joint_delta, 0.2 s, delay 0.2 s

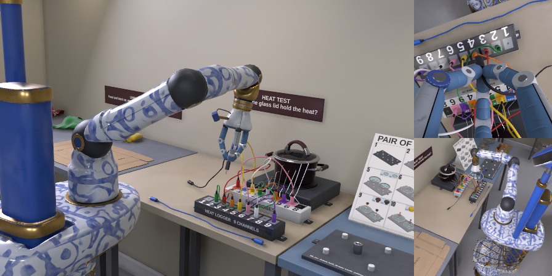R joints 93 60 91 96 -53 98 -29, 359 -281 201, -19 11 -98, 84 54 -10, 2, tips 0 -10 145, 7 4 146, -7 4 147. Torso joints 562. Base. Camera -832 -868 590, 84 48 -24, 50 -87 4

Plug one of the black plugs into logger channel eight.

R553566499392415495278498t500506497i496496497m504494497 B500500500
